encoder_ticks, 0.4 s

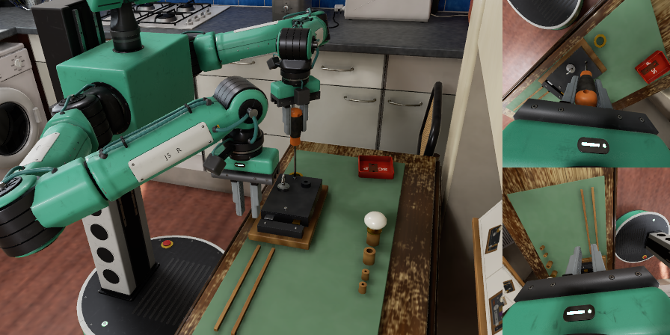R joints 101 66 -80 109 100 -107 -47, 518 -373 972, 1 0 -100, -100 -3 -1, 19. L joints 101 19 -82 102 102 -99 -143, 502 -1 959, 0 0 -100, 74 67 -1, 31. Torso joints 473. Base. Camera 786 -1013 1469, -32 80 -51, 94 35 -5
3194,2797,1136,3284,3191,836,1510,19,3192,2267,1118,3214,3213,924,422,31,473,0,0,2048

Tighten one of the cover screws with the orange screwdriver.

3194,2797,1137,3284,3191,835,1511,19,3231,2269,1081,3212,3241,954,913,0,473,0,0,2048
